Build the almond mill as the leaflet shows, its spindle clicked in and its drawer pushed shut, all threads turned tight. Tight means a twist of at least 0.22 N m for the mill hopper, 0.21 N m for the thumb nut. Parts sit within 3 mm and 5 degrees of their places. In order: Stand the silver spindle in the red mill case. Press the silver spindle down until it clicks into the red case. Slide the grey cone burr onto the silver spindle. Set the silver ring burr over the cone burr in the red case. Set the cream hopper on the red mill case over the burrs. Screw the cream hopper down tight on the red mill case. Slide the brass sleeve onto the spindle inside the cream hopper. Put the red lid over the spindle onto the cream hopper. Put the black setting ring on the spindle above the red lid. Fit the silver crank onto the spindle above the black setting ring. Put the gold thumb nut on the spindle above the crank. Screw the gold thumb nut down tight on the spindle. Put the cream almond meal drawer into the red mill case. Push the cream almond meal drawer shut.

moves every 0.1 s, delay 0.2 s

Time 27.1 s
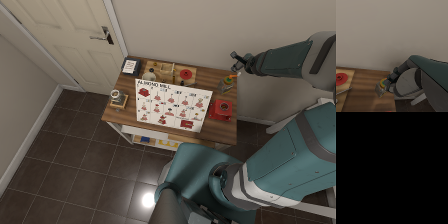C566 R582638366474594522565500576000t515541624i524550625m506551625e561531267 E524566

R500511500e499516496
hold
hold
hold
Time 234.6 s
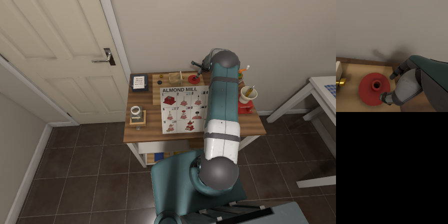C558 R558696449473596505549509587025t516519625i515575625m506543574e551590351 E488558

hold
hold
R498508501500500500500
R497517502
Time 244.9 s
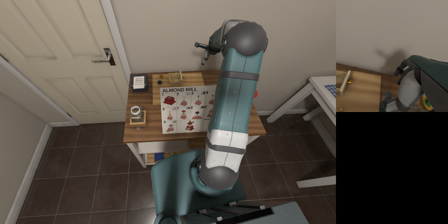C558 R554653437483598503535503594029t516516607i516578608m506543574e547556332 E488558

R451519512500490498500
R452522510501490499500
R454526508501490498500
R457530506501491498500
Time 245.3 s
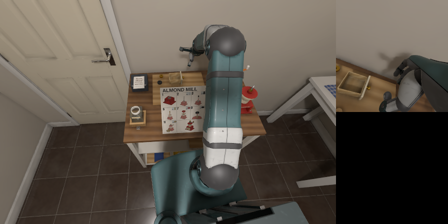C558 R533662442485599500519502598029t516516607i516578608m506543574e539563338 E488558

R459534504501491499500
R461536502501492499500
R462537501501492499500
R463537501501492499500
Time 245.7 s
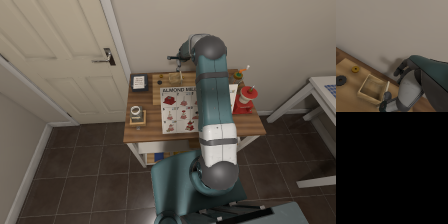C558 R515676444488599499506501600029t516516607i516578608m506543574e531573344 E488558

R464537500501492499500
R465535500501493499500
R468532501500494499500
R472529501500495499500
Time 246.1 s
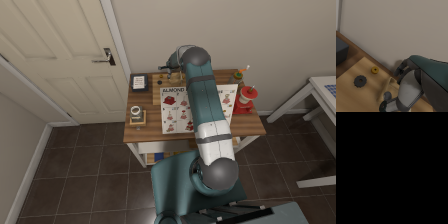C558 R502690444490599499495500600029t516516607i516578608m506543574e526582348 E488558

R475525500501495500500
R479521500501496500500
R488512500
hold
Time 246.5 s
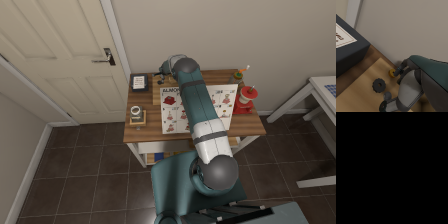C558 R489704445491600498486500599029t516516607i516578608m506543575e519597351 E488558

hold
hold
R499509500
R499517500
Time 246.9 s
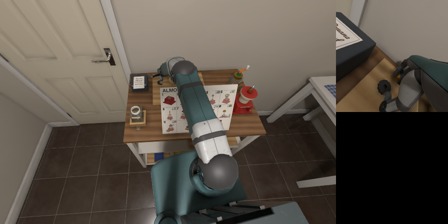C558 R488705445491600499486500599029t516516607i516578608m506543575e518598351 E488558

R499518500
R500513500
R500507500
hold
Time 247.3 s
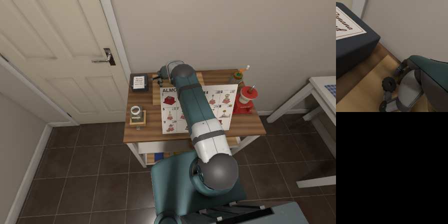C558 R488711445491600498486500599029t516516607i516578608m506543575e518604351 E488558

R500500500
hold
Rt501505500i501495500
hold
Ri501495500
Rt500503500i500495500
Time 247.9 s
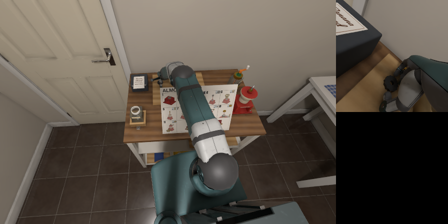C558 R488712445491600499486500599026t516518607i516575608m506543575e518604352 E488558

Ri500495500
Rt500501500i500497500
Rt500499499i500499499m500500499
Rt500501499i500498499m500500497
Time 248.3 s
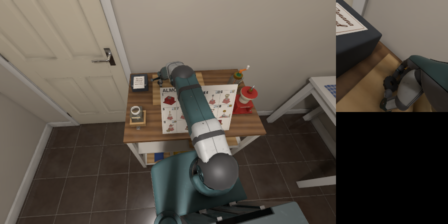C558 R488712445491600499486500599021t517521607i517570608m506543575e518604352 E488558

Rt500502499i501496499
Rt500504499m500500497
R501498500m500500497
R502491500m500500497
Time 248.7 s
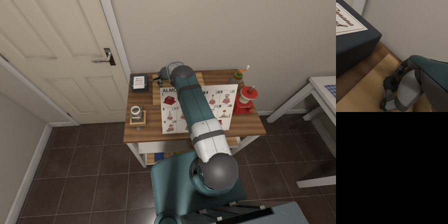C558 R488712445491600499486500599020t517521606i517570608m506543572e518604351 E488558

R506483499m500500497
R513476498500502500500m500500497
R520471497500503500500
R529468496500504500500
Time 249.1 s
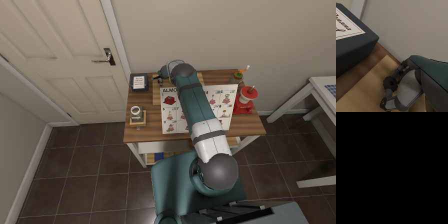C558 R489708445491600499486500599019t517522606i517570608m506544569e518600351 E488558

R535467495500505500500
R538466495499506500500
R540466494499506500500
R541466494500506500500
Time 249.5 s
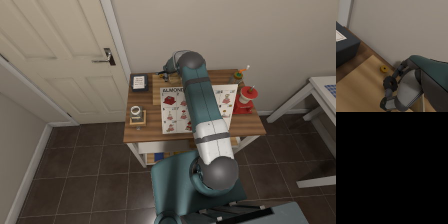C558 R502693443491600500494499600019t517522607i517570608m506544567e526582348 E488558

R541466494500506500500
R541466495499506500500
R541466495499506500500
R541466494499507500500
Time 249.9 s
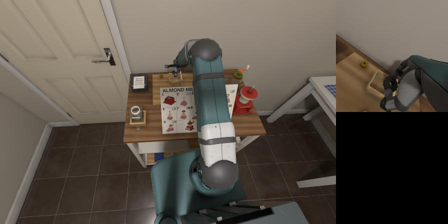C558 R520678440491600501503499600019t517522607i517570608m506544567e534569342 E488558

R541466494500507500500
R541466494500506500500
R541466494499506500500
R541466495499507500500
